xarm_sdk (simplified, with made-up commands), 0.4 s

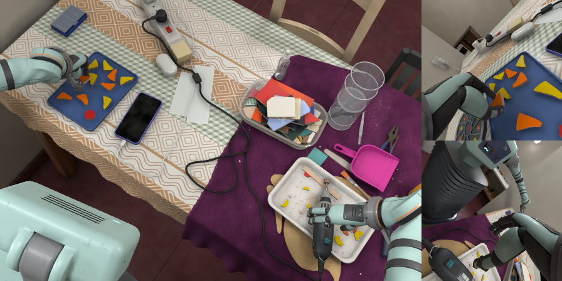R 550 -275 171, 1 13 -99, -45 89 11, 61, tips 12 3 105, 18 76 105, 3 76 105. L 509 476 46, 0 0 -100, -94 -34 0, 7, tips 12 -24 105, 13 -52 106, 6 -37 57. Base. Camera 126 -202 1155, 38 23 -90, 63 -77 7
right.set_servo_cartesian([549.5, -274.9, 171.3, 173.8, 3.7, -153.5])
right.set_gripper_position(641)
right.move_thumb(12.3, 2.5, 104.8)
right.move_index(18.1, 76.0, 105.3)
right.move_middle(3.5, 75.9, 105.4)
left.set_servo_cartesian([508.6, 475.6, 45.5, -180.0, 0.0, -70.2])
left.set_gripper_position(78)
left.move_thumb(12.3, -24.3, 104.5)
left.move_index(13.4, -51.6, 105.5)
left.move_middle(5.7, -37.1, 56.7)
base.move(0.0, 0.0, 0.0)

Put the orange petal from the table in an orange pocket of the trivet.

right.set_servo_cartesian([549.5, -274.8, 171.3, 173.8, 3.7, -153.4])
right.set_gripper_position(648)
right.move_thumb(12.3, 2.3, 104.7)
right.move_index(17.5, 76.9, 105.1)
right.move_middle(3.5, 76.1, 105.4)
left.set_servo_cartesian([490.8, 558.4, 42.9, -180.0, 0.0, -73.5])
left.set_gripper_position(0)
left.move_thumb(13.3, -30.3, 103.0)
left.move_index(13.9, -46.5, 104.5)
left.move_middle(5.6, -37.0, 56.5)
base.move(0.0, -0.1, 0.0)
